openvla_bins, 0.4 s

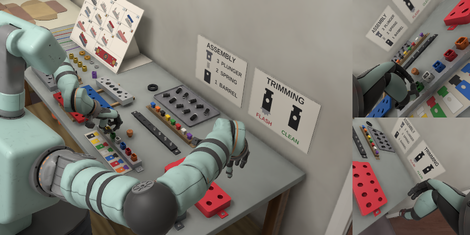R 153 133 1071, -2 80 59, 56 -48 67, 37, tips 13 14 105, 18 65 105, 3 64 106. L -220 49 1416, 4 77 64, -81 40 -44, 0, tips 15 -30 90, 16 -46 92, 6 -36 55. Base. Camera 934, 3 -80 -60

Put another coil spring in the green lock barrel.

128 128 128 128 128 128 119 128 128 128 128 128 128 128 128 128 128 132 131 128 128 128 0 128 128 128 128 128 128 128 128 128 128 128 128
